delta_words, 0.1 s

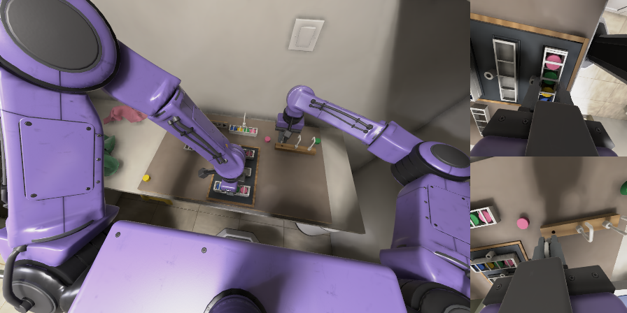R 204 540 415, -1 100 0, 98 1 -17, 12. L -13 575 209, 0 100 0, -17 0 -99, 35. Base. Head 9 59. Camera 629, 0 86 52, 100 0 0

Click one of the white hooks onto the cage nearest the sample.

R left 51 up 13 tipaway 0 close 12 L down 1 tipaway 0 close 6 B500500500 E500500
